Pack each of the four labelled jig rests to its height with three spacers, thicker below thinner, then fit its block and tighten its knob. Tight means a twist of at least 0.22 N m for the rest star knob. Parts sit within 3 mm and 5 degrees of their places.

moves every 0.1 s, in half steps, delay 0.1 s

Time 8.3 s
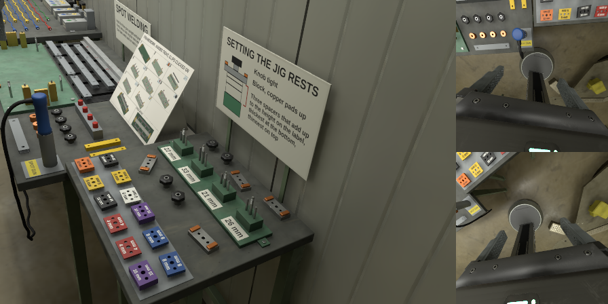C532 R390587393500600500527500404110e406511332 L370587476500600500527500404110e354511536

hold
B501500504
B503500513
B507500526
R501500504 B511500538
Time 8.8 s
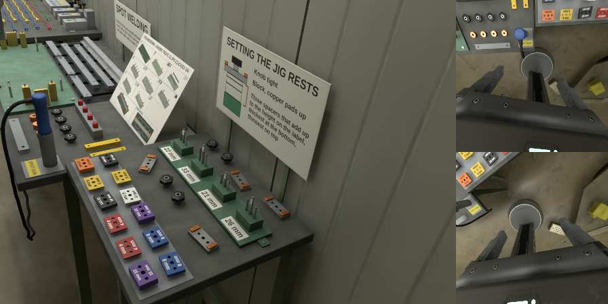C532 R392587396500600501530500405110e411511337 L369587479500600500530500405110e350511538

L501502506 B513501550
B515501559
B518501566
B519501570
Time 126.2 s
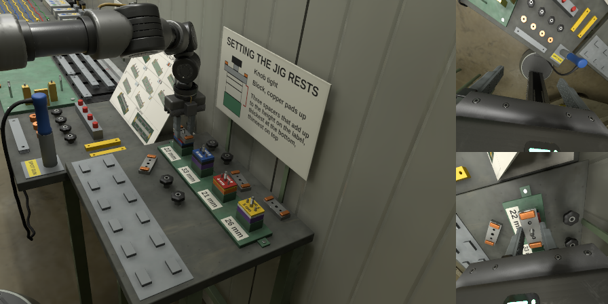C532 R478655511500600500584500554042e456563457 L339587522500600500579500439110e289511560

hold
R500498500
R500482498
R500462498500502500500
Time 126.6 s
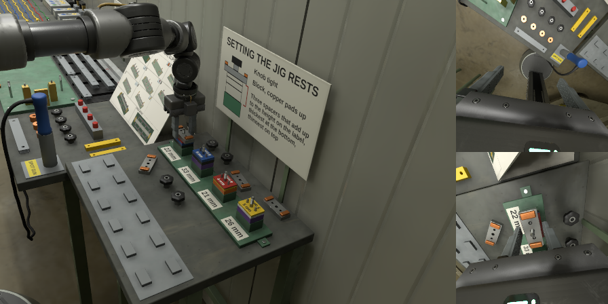C532 R477653511500600500584500554042e456562457 L339587522500600500579500439110e289511560

R496440497500506500500
R489434492500512500500
R471466474500524500500e522470462
R454506456498536500500e531490447
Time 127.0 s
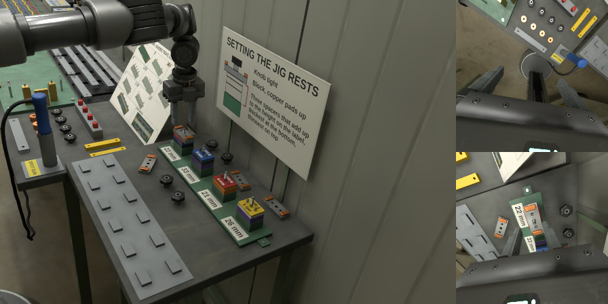C532 R473643507501600500591499541042e459554452 L338587522500600500579500439110e289511560

R446538446500546502500e532512445
R440558443500552502500e529528449
R438566442500552502500
R441560449500550502500
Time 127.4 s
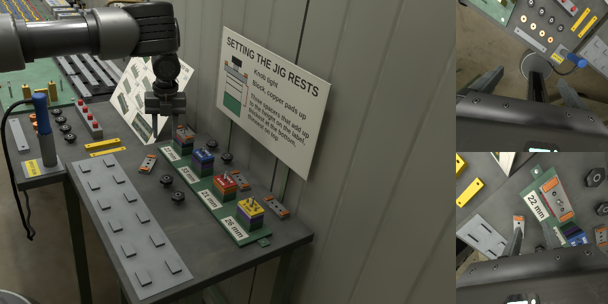C532 R462654496500600500600500509042e465560440 L339587522500600500579500439110e289511560

R455546460500540500500
R469532471500526500500
R484516487500512502500
R497506495500504502500
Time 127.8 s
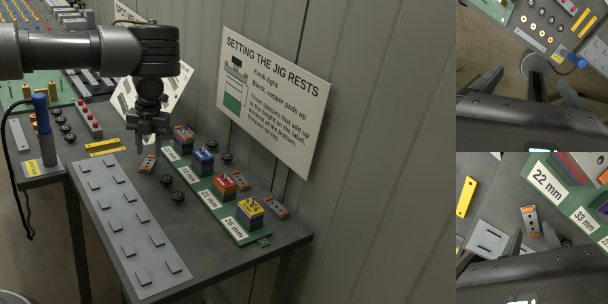C532 R454661489500600500599500487042e467566436 L339587522500600500579500439110e289511560

R500500500
hold
R500504500
R500524500
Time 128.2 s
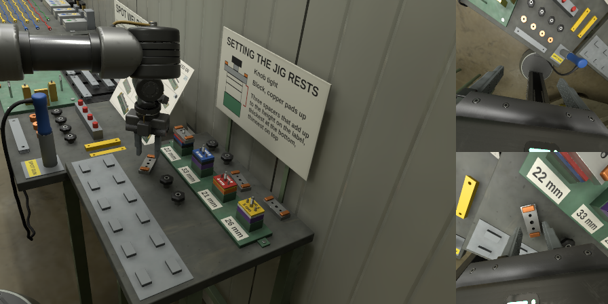C532 R455661489500600500599500487042e467567436 L339587522500600500579500439110e289511560

R500544500
R500544500
R500530500
R500514500
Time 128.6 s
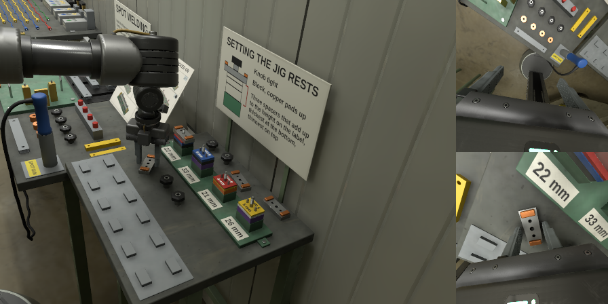C532 R455670489499600500599501487042e466572437 L339587522500600500579500439110e289511560

hold
hold
R500500500500500500478
R500500500
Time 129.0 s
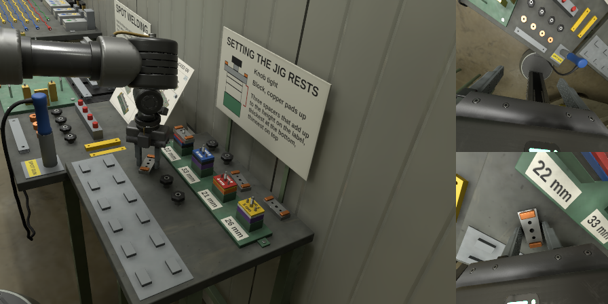C532 R455670490500600500599500487042e466572437 L339587522500600500579500439110e289511560

hold
hold
hold
hold
hold
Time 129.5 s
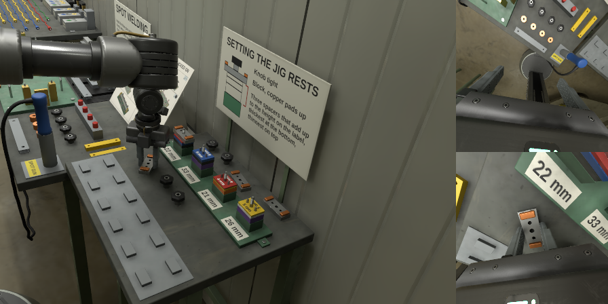C532 R454670490500600500599500487032e466573437 L339587522500600500579500439110e289511560

hold
R500480500e502482502
R504456499500498500500
R525432499500484498500
R548418494500468500500
